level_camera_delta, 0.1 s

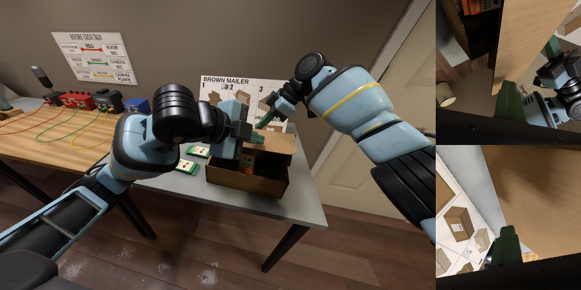R 146 269 436, -49 86 11, -24 -1 -97, 0. L 98 212 283, 78 50 37, 17 -74 65, 0. Base. Camera 446, 0 63 78, 100 0 0

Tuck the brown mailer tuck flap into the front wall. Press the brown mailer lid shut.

R499501499500500500500 L498499500 B500500500
